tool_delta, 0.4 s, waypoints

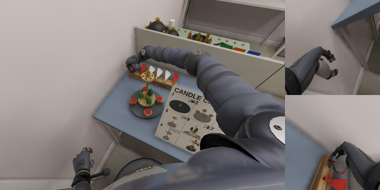R -74 603 628, -3 99 11, -89 -7 44, 7, tips 15 31 124, 16 63 126, 6 44 74, -10 40 66, -22 39 59. L -281 732 97, -11 97 23, 43 26 -87, 30, tips 15 -24 124, 23 -69 125, 7 -69 125, -10 -40 66, -21 -39 60. Base. Head -21 55. Camera 1419, 0 82 57, 100 0 0

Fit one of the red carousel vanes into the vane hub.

R500500499500500500493t500506500i500492500m500500500r500500500l501499500 L500500501500499500500t500500500i500500500r500500500l500500500 E501500
